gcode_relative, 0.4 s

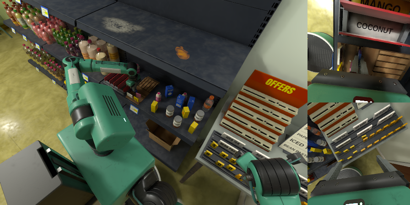R 357 -409 372, 41 -9 -91, -21 -98 0, 110. L 483 396 42, 0 0 -100, 99 16 0, 5. Base. Camera 39 -248 916, 43 41 -81, 71 -70 2

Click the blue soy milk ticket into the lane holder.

T2 G91 G1 X-5.8 Y14.0 Z53.1 A0.0 B0.0 C0.0 S0.0
